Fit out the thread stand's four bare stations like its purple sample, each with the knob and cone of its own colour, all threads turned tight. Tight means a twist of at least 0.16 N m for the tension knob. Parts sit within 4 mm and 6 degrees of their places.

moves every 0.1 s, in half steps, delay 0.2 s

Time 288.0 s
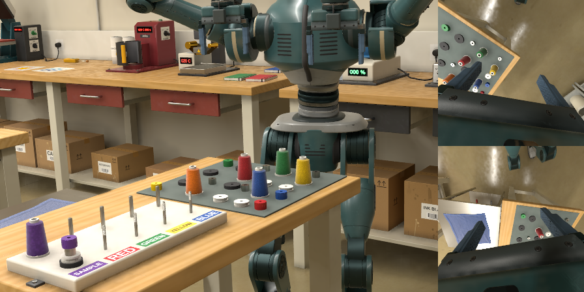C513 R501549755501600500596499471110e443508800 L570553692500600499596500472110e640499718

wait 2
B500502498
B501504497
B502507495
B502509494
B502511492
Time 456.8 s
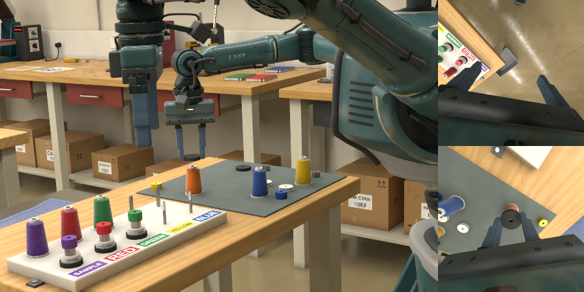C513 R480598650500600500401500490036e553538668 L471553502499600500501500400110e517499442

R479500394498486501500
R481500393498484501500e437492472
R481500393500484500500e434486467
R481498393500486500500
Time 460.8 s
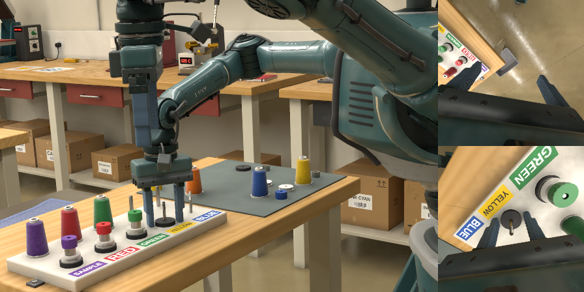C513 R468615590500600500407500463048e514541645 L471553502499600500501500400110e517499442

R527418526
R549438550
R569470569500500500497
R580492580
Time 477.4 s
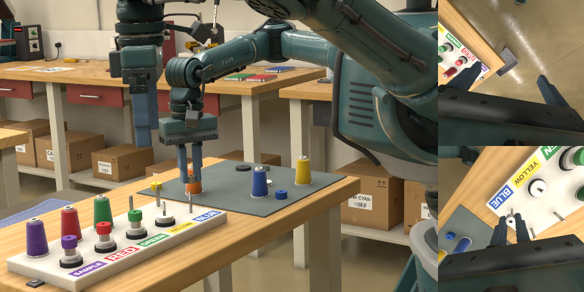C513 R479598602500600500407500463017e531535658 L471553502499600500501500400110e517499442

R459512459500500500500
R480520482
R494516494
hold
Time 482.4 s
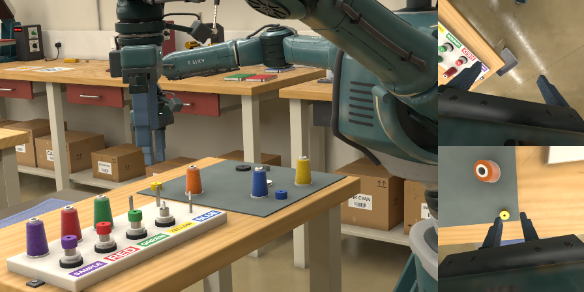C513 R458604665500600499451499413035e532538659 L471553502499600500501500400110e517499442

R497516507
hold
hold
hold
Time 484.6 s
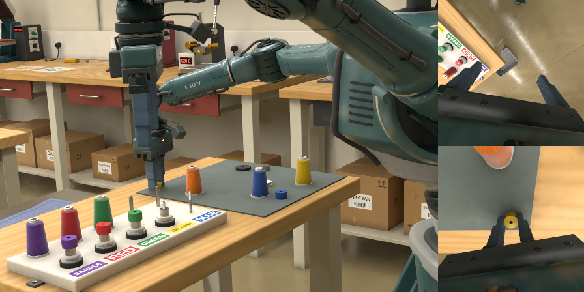C513 R457619670500600500457500410025e528545657 L471553502499600500501500400110e517499442

R501430490500492500500
R505410476500482500500
R507414449500472500500
R511434424500468500500e517468509
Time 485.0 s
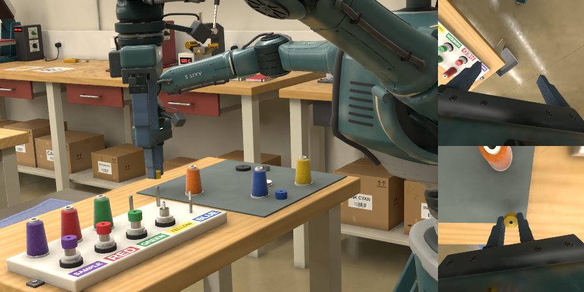C513 R457609668500600500460500408025e530543658 L471553502499600500501500400110e517499442

R513464404500466500500
R517488395500466500500
R515500389499464498500
R514502387499464498500
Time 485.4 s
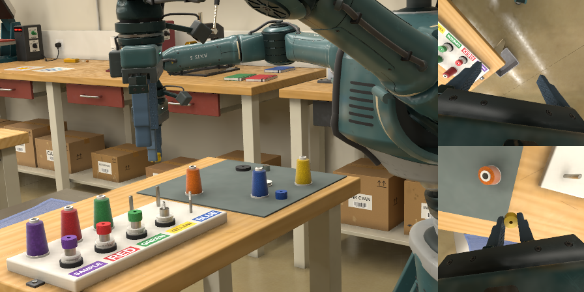C513 R460598652500600500482500402025e534537660 L471553502499600500501500400110e517499442

R514502387499464498500
R516500390500464500500
R516500390498464501500
R515500389498464501500e464492475
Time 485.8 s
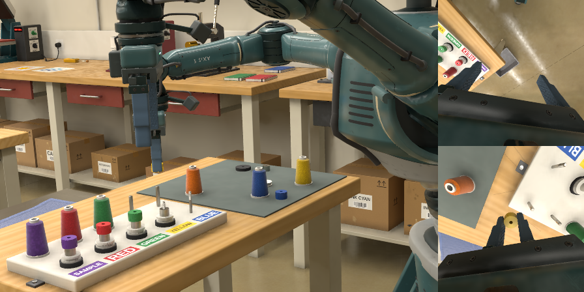C513 R462598629500600500508500400025e531537659 L471553502499600500501500400110e517499442

R515500389499464498500e458490469
R514500391499464498500e456494466
R512502400500464500500e458498465
R512506414500466500500e460498463
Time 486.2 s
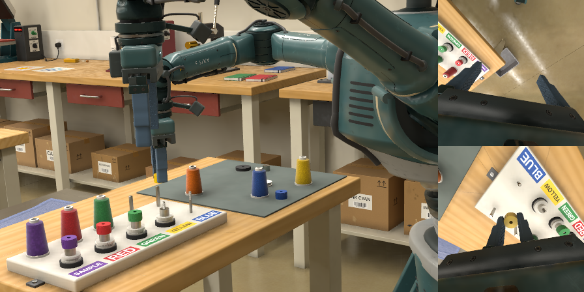C513 R465598606500600500534500406025e524535654 L471553502499600500501500400110e517499442

R508514444500474500500
R504520472498482501500
R502516492497490499500
hold
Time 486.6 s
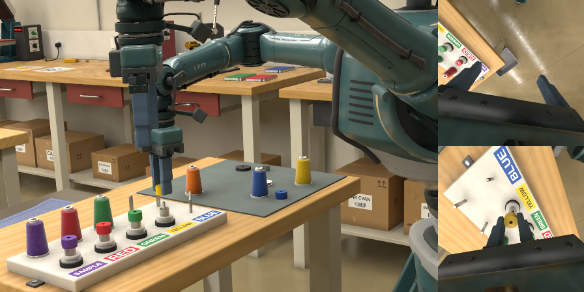C513 R467600590500600501553500415025e516535646 L471553502499600500501500400110e516498442

R498500501500500500500
hold
hold
R500504500
R500508500
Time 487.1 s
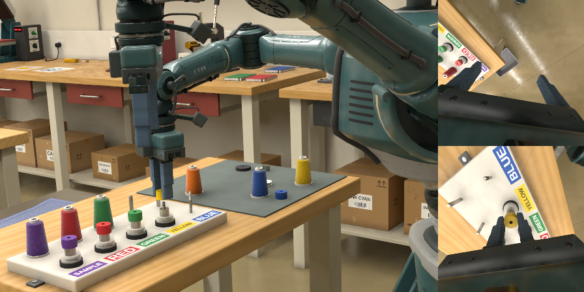C513 R467601590500600500556500417025e516536646 L471553502499600500501500400110e516498442

R501510502
R501510502
R500510500
R500510500
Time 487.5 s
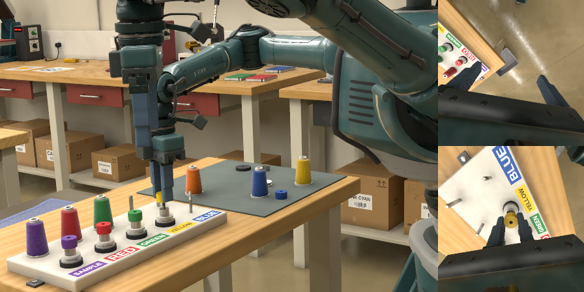C513 R467603590500600500556500417025e515537646 L471553502499600500501500400110e516498442

hold
hold
hold
R500504500
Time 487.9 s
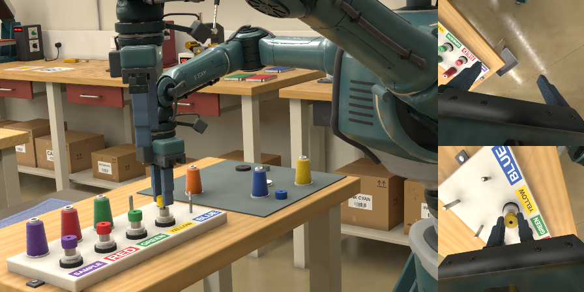C513 R467604590500600500556500417025e515537646 L471553502499600500501500400110e516498442

R500508500
R500508500
R500506500500504500500
R500504500500526500500
R500504500500554500500
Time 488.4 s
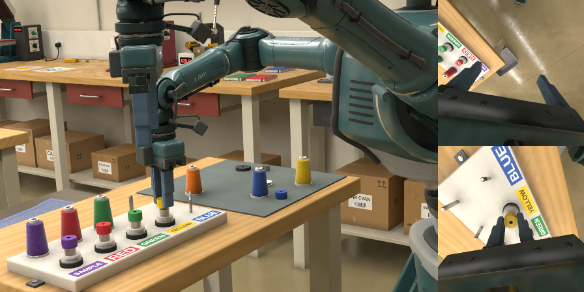C513 R467605590500600500556500417025e515538646 L471553502499600500501500400110e516498442

R500504500500586500500
R500504500500608500500e499498498
R500506500500620500500
R500506500500622500500
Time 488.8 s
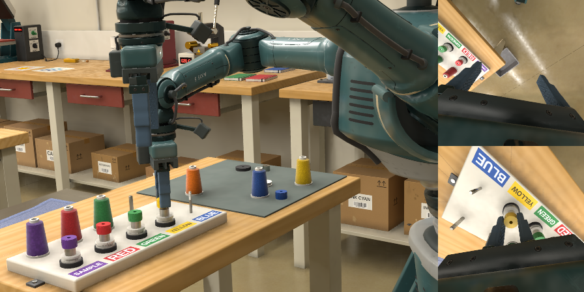C513 R467605590500600500514500401025e515538646 L471553502499600500501500400110e516498442

R500506500499622498500
R500506500499622498500e499496498
R500506500500624500500
R500506500500624500500
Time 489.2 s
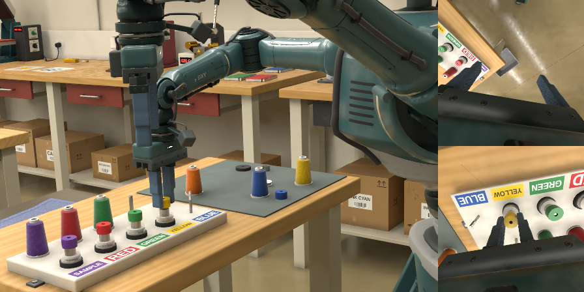C513 R467606590500600500434500425025e515538646 L471553502499600500501500400110e517499442

R500506500500622500500
R502506499500622500500
R502506499500622500500e500500500
R502506499499622498500
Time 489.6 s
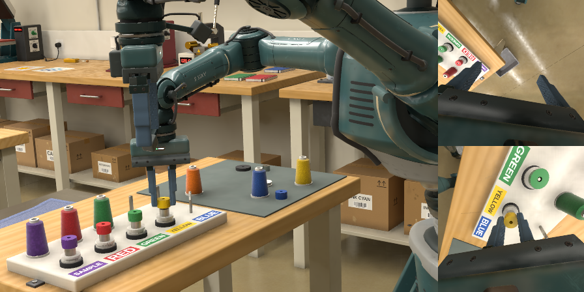C513 R467606590500600500400500501025e515538646 L471553502499600500501500400110e517499442

R502506499499622498500
R502506499500622500500
R502506499500622500500e500498500
R502506499499622498500 Le499506498
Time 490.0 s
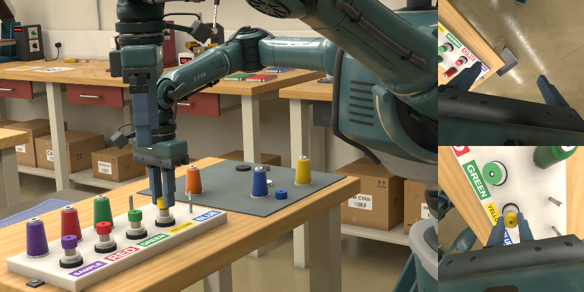C513 R467606590500600500436500577025e515538646 L471553502499600500501500400110e517498442

R502506499499622498500
R502506499500622500500e499496498
R502506499500622500500
R501506497499624498500
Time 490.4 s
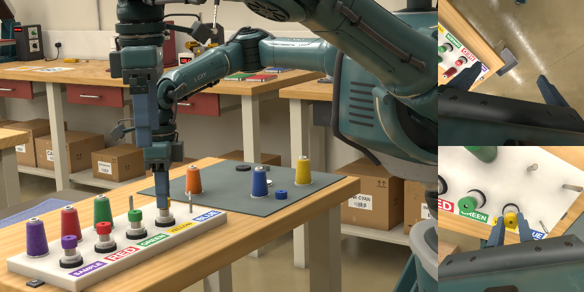C513 R467606590500600500528500596025e515537646 L471553502499600500501500400110e516499442

R501506497499622498500
R501506497498622501500
R499506498500622500500
R499506498499620498500e500498500
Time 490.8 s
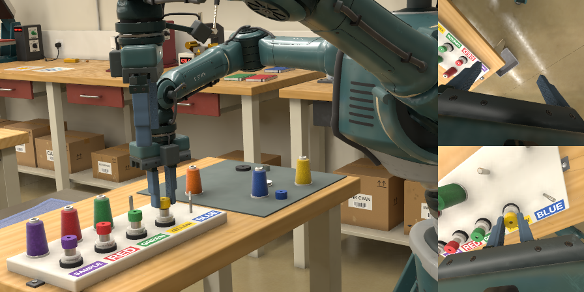C513 R467606590500600500586500551025e515537646 L471553502499600500501500400110e516499442

R499506498497600499500
R499506498500576500500
R499506498500544500500
hold
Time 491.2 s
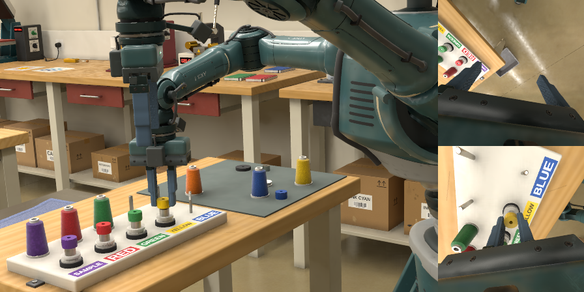C513 R467606590500600500596500471025e515537646 L471553502499600500501500400110e516499442

hold
hold
R499506498500474500510
R501506497500444500508
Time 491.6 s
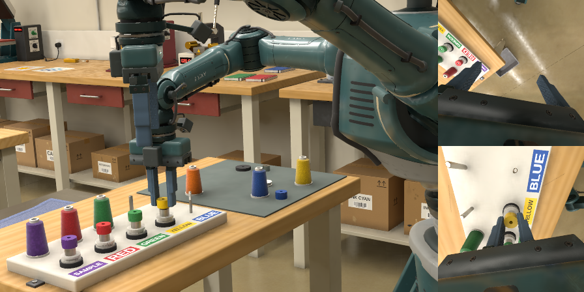C513 R467606590500600500593500464024e515537646 L471553502499600500501500400110e516499442

R501504497500412500500
R502498499498390501500e500498500
R501498502498380501500
R500500500500378500500
